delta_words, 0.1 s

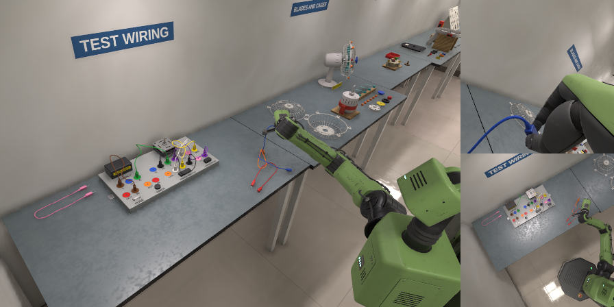R 276 718 1165, 14 84 52, -3 -52 85, 0, tips 16 36 124, 16 57 125, 7 45 62, -10 44 55. Base. Camera 957, 5 61 79, 100 -9 0

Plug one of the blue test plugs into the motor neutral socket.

R left 18 up 52 near 16 tipaway 6 ccw 2 tipleft 12t503525489i505476488m500500501r500500500 B500500500
